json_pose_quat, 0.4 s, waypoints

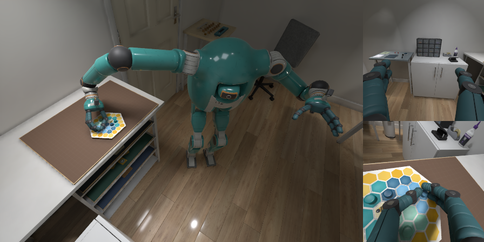R 259 -689 901, 77 17 -62, 45 -83 33, 2, tips 0 -10 145, 12 4 145, -12 14 147. L 470 217 1111, 82 -57 -7, -57 -82 -3, 126, tips 0 75 145, 12 -74 147, -12 -74 147. Base. Camera 828 -376 1596, -64 11 -76, 11 99 5
{"right": {"position": [0.259, -0.689, 0.901], "rotation": [0.049, 0.851, 0.289, 0.435], "gripper": 0.002, "thumb": [0.000, -0.010, 0.145], "index": [0.012, 0.004, 0.145], "middle": [-0.012, 0.014, 0.147]}, "left": {"position": [0.470, 0.217, 1.111], "rotation": [0.195, 0.695, -0.229, 0.653], "gripper": 0.126, "thumb": [0.000, 0.075, 0.145], "index": [0.012, -0.074, 0.147], "middle": [-0.012, -0.074, 0.147]}, "base": [0.000, 0.000, 0.000]}

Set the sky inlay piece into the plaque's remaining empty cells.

{"right": {"position": [0.259, -0.689, 0.900], "gripper": 0.005, "thumb": [0.000, -0.013, 0.145], "index": [0.012, 0.006, 0.145], "middle": [-0.012, 0.016, 0.147]}}
